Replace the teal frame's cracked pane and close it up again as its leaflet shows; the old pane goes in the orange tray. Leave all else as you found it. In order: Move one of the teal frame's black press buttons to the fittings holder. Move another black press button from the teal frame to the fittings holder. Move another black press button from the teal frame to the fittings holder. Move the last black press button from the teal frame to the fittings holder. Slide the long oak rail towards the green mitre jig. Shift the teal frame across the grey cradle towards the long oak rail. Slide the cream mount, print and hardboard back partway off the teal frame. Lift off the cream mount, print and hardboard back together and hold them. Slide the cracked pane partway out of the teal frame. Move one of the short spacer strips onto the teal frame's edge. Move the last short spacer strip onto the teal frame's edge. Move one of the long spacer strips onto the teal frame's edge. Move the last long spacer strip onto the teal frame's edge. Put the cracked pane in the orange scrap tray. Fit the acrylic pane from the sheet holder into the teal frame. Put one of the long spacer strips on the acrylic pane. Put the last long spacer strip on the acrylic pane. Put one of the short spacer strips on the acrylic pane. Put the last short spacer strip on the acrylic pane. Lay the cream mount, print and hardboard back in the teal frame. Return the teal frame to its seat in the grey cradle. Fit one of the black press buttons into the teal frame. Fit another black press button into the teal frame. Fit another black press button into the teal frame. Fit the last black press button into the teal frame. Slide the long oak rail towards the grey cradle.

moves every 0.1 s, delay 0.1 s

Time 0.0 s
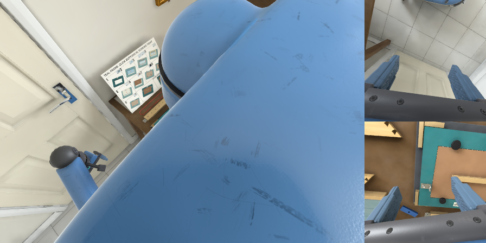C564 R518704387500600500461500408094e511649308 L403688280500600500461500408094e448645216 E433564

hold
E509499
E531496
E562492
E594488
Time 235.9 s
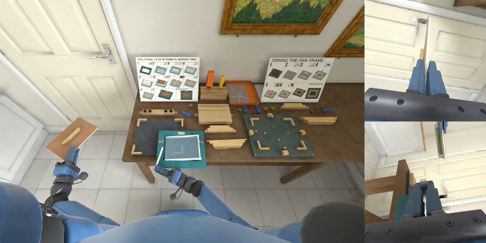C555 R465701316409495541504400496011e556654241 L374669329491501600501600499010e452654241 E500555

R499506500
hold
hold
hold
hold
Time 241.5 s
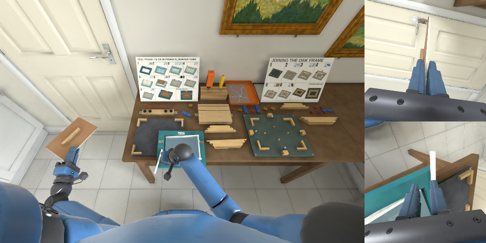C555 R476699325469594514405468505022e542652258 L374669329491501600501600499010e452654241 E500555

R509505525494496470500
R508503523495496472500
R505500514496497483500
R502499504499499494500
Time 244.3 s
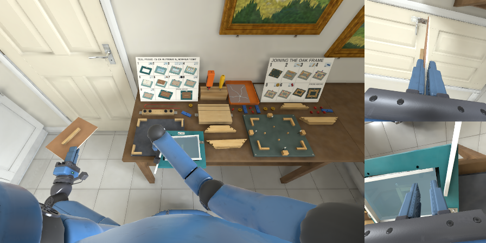C555 R480701336513599504401513500020e526644275 L374669329491501600501600499010e452654241 E500555

hold
hold
hold
R500502500
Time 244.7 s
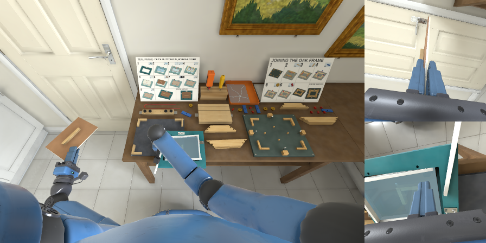C555 R480701336513599504401513500000e526644275 L374669329491501600501600499010e452654241 E500555

R500510500
R500517500
R500519500
R499517501
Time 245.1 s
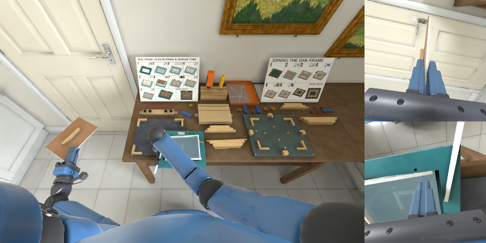C555 R480707336513599504401513500000e526644275 L374669329491501600501600499010e452654241 E500555

R499512501
R500506500
R500502500
hold
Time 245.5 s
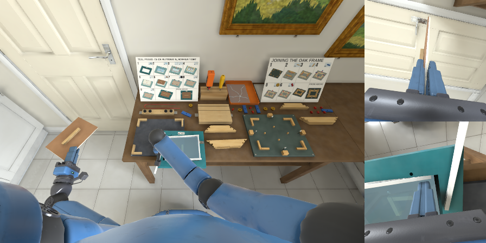C555 R480711337513599504401513500000e525643275 L374669329491501600501600499010e452654241 E500555

R499501499
R497501499
R496500500
R496499500
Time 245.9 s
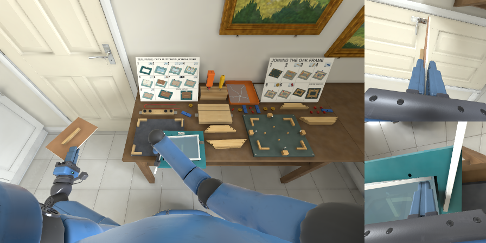C555 R479711337513599504401513500000e525643276 L374669329491501600501600499010e452654241 E500555

R496499500
R496500500
hold
hold
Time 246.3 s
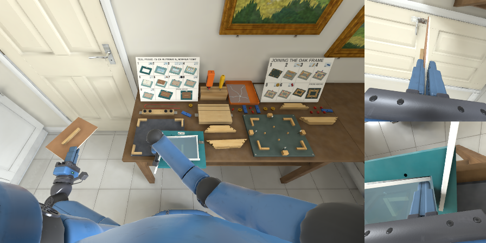C555 R477711337513599504401513499000e524642276 L374669329491501600501600499010e452654241 E500555

R500499499
R500498499
R500498500
R500497500
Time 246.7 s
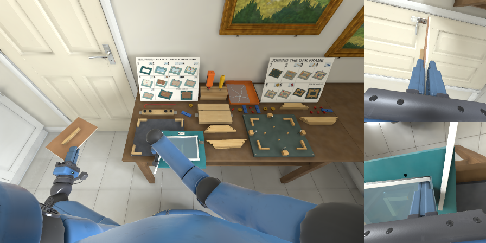C555 R477710337513599504401513499000e524642276 L374669329491501600501600499010e452654241 E500555

R500497500
R500498500
R500498500
R501496500
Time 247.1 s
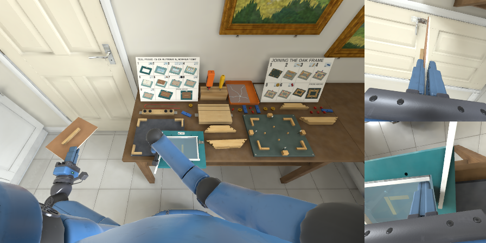C555 R477709337513599504401513500000e524642276 L374669329491501600501600499010e452654241 E500555

R501494499
R503492499
R508485499
R514481498500500501500
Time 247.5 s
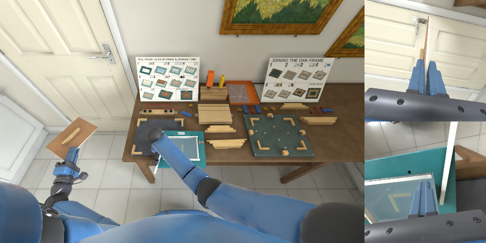C555 R478706336513599504401513499000e524643276 L374669329491501600501600499010e452654241 E500555

R522485496500500504500
R530492494500500507500
R534494493500500508500
R533495493500500507500
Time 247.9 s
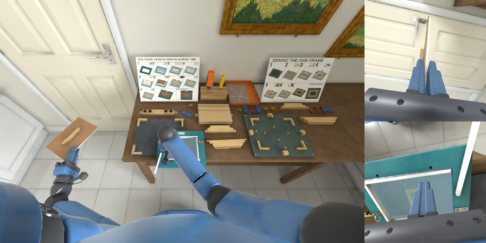C555 R491700334503600504400503499000e536649268 L374669329491501600501600499010e452654241 E500555

R530496494500500506500
R524496495500499505500
R513498497
hold
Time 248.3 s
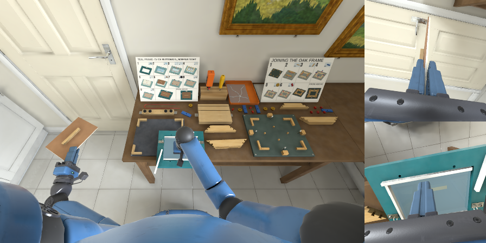C555 R501698332496600504400496498000e543652261 L374669329491501600501600499010e452654241 E500555

hold
R500500500
hold
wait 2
R501500500
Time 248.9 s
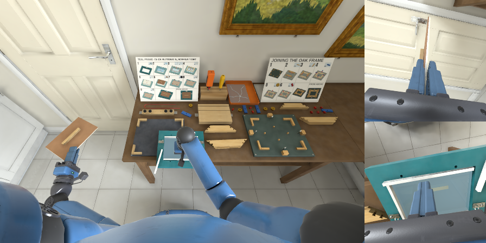C555 R501699332496600504400496498000e543652261 L374669329491501600501600499010e452654241 E500555

hold
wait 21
R513501499
R526503498
R534504498
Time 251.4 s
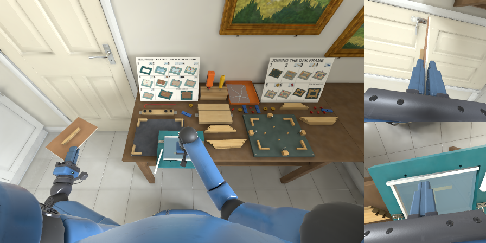C555 R507699332496600504400496499000e546652259 L374669329491501600501600499010e452654241 E500555

R537504498
R537505497
R535506497500501500500
R528508498
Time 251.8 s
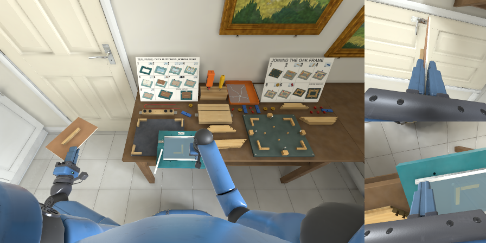C555 R521701331496600504400496499000e550653255 L374669329491501600501600499010e452654241 E500555

R519510500
R509514500
R502516500
R499511500
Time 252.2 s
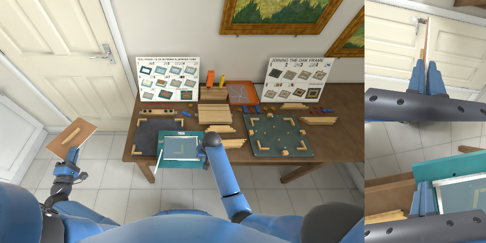C555 R528708331496600504400496499000e552654251 L374669329491501600501600499010e452654241 E500555

R497505500
R496502500
R496500500
R496499500
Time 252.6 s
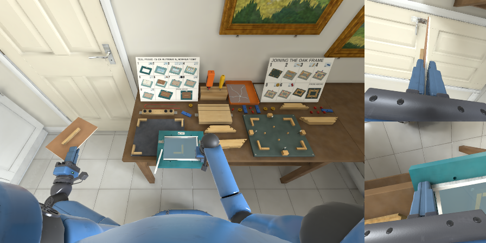C555 R527709331496600504400496499000e552654252 L374669329491501600501600499010e452654241 E500555

R497499500
hold
hold
R502498500
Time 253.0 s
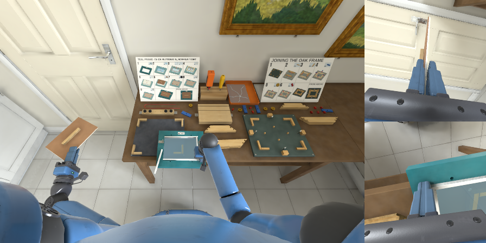C555 R526709331496600504400496499000e551653252 L374669329491501600501600499010e452654241 E500555

R504495500
R502485501
R495476502
R478482504499500499500
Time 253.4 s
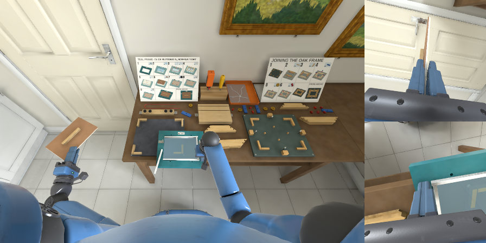C555 R525703331496600504400496499000e551653253 L374669329491501600501600499010e452654241 E500555

R462494506
R454499508498500499500
R452500508498500499500
R452500508499500499500
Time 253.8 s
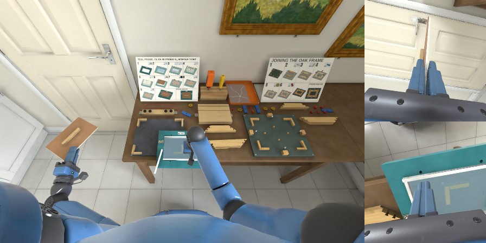C555 R509701334498600502400498499000e546652260 L374669329490501600501600499010e452654241 E500555

R453501508499500499500
R459503506
R467507504499500500500
R479514502
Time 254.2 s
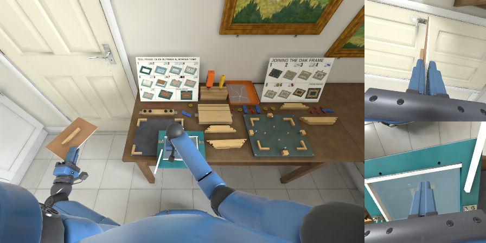C555 R488703337500600500400500500000e534647272 L374669329491501600501600499010e452654241 E500555

R490519500
R498513499
R500504499
hold
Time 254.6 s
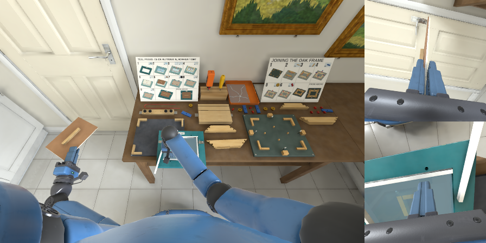C555 R485709337500600500400500500000e533647273 L374669329491501600501600499010e452654241 E500555

hold
hold
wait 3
R500501498
R500502496
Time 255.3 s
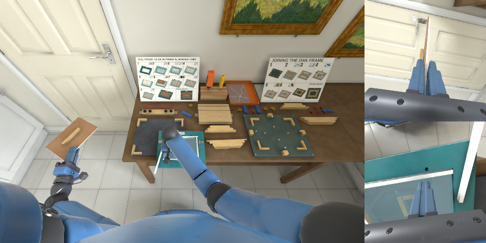C555 R485709337499600500400499499000e533647272 L374669329491501600501600499010e452654241 E500555

R500501495
R500500496
R501500497
R501500497
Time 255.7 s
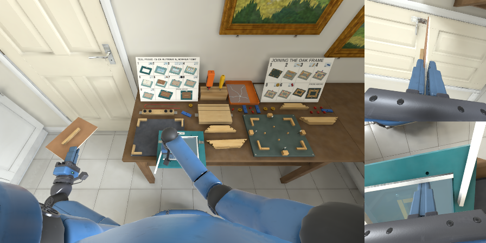C555 R485709335499600500400499499000e534647271 L374669329491501600501600499010e452654241 E500555

hold
R500499501
R501498508
R502496515
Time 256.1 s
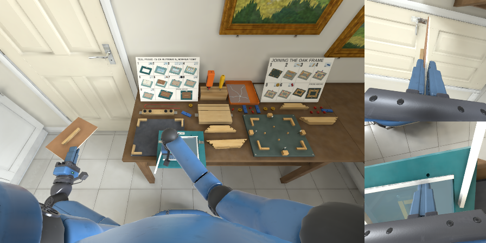C555 R485709335499600500400499499000e534647271 L374669329491501600501600499010e452654241 E500555

R504496521
R505498526
R506500531
R507500533
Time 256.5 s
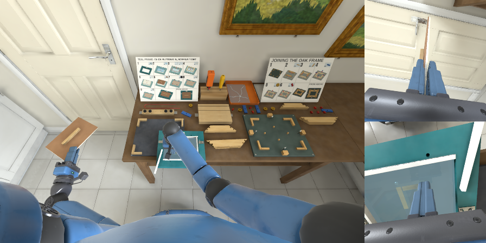C555 R487708344499600500400499499000e532644277 L374669329491501600501600499010e452654241 E500555

R506499529
R505500523
R504501518
R503502515
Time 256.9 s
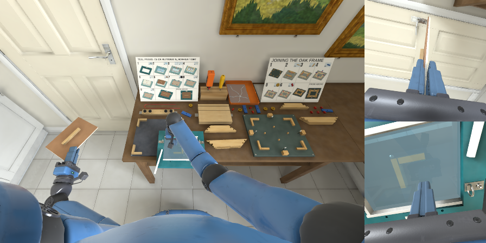C555 R490709358500600500400500499000e529637289 L374669329491501600501600499010e452654240 E500555

R502502509
R501500506
R500500504
R500499503
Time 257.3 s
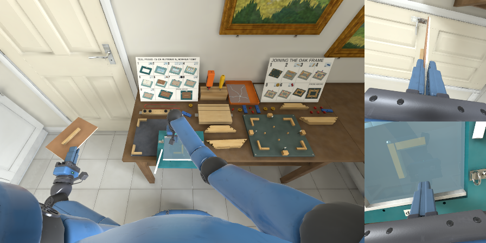C555 R490709362500600500400500499000e528635293 L374669329491501600501600499010e452654241 E500555

R500500502
hold
hold
R500499501
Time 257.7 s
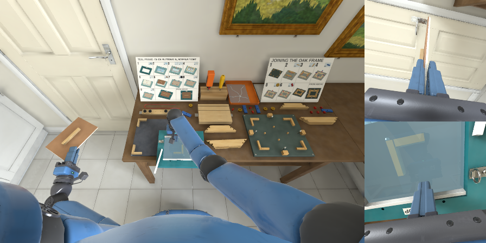C555 R490710363500600500400500499000e527634294 L374669329491501600501600499010e452654241 E500555

R500497498
R500492495
R498484491
R494476489
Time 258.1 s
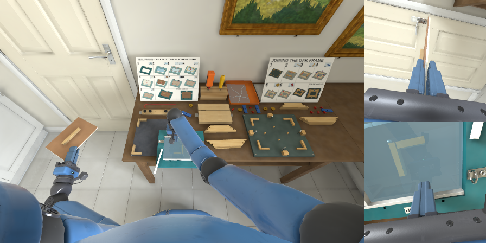C555 R490705360499600500400499499000e528636291 L374669329491501600501600499010e452654240 E500555

R490477482500501500500
R486482476500502500500
R481491467500505500500
R477499460501507501500
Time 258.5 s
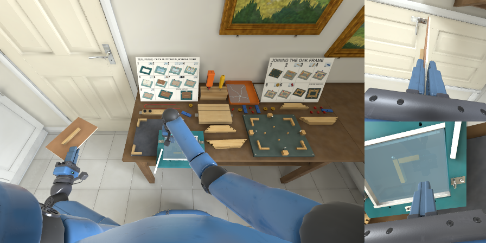C555 R484698350499600501400499504000e528641283 L374669329491501600501600499010e452654241 E500555

R475502457501507502500
R475502456500507502500
R475502456500507501500
R476502458501506501500
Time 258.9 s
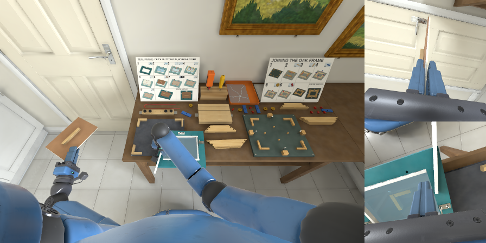C555 R472699331497600503401497515000e528646271 L374669329491501600501600499010e452654241 E500555

R481502466501505502500
R486502474500504501500
R492501486
R498499496500501501500
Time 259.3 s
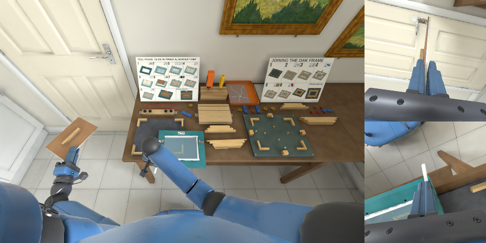C555 R466699319497600504402496520000e529648265 L374669329491501600501600499010e452654241 E500555

hold
hold
R500500500
hold
R499500500
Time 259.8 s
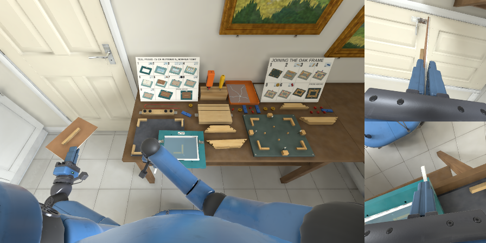C555 R466699319496600504402495521000e529648265 L374669329491501600501600499010e452654241 E500555

hold
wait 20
R500500500500500500514
hold
hold
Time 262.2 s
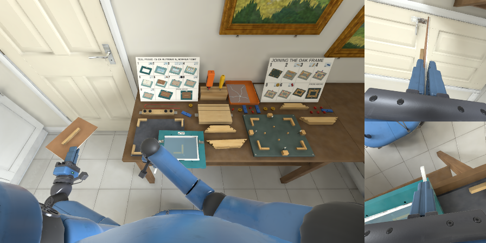C555 R466699319496600504402495521000e529648265 L374669329491501600501600499010e452654241 E500555

hold
hold
hold
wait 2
R500503500
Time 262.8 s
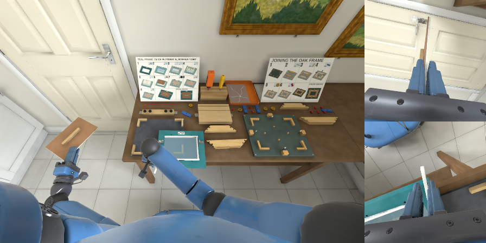C555 R466699319496600504402495521014e529648265 L374669329491501600501600499010e452654241 E500555

R500510501
R499514502
R499514501
R500510500
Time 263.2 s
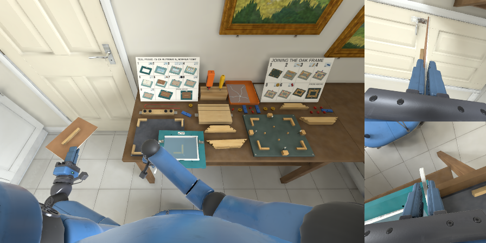C555 R465705320496600504402495521014e529648265 L374669329491501600501600499010e452654241 E500555

hold
R500501500
R500500500
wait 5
R500500500500499500486
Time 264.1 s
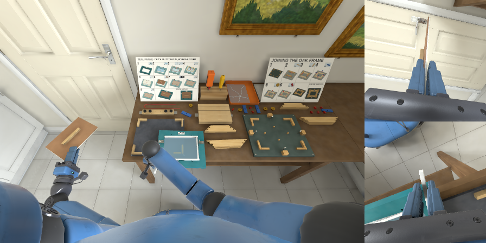C555 R465706320496600504402495521014e529648265 L374669329491501600501600499010e452654241 E500555

hold
hold
hold
hold
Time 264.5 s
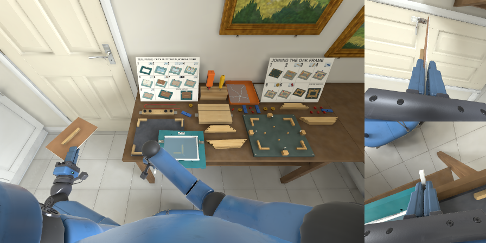C555 R465706320496600504402495520006e529648265 L374669329491501600501600499010e452654241 E500555

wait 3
R501493500
R502482502
R507481510499502499500
R515489523498505498500
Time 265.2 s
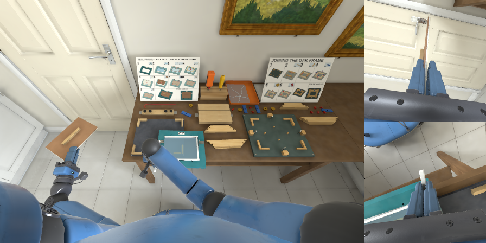C555 R466701321496600504402495520006e529648265 L374669329491501600501600499010e452654241 E500555

R520496531498506498500
R522499534498506498500
R521500532498506498500
R517502527499506498500
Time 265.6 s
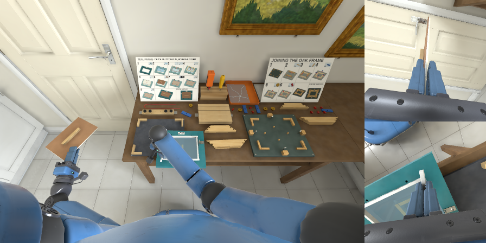C555 R476700336499600500405499530006e528644275 L374669329491501600501600499010e452654240 E500555

R512506517500504499500
R505511507
R501514501
R500513500
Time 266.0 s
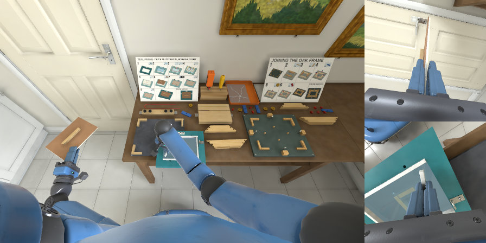C555 R479704341500600500406500534006e528643278 L374669329491501600501600499010e452654241 E500555

R500510499500498500500
R499507499500495500500
R499504499500492500500
R498501499500489500500
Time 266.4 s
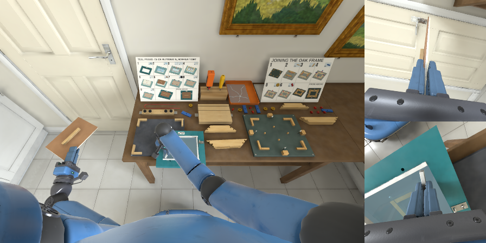C555 R479708340500600500404500527006e527643278 L374669329491501600501600499010e452654241 E500555

R498500499500488500500
R499500499500489500500
R500499500500490500500
R500499500500491500500
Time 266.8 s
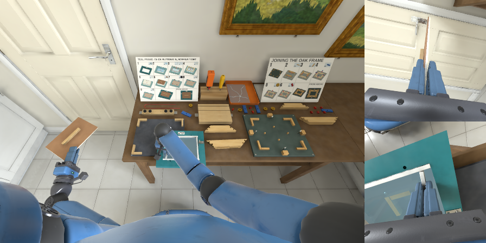C555 R478708340500600500400500510006e527643278 L374669329491501600501600499010e452654241 E500555

R500500500500492500500
R499501499500493500500
R499501499500496500500
hold
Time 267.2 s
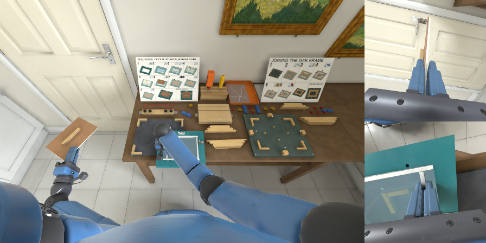C555 R478708340500600500400500500006e527643278 L374669329491501600501600499010e452654241 E500555

hold
hold
hold
R501499500
hold
R501500500
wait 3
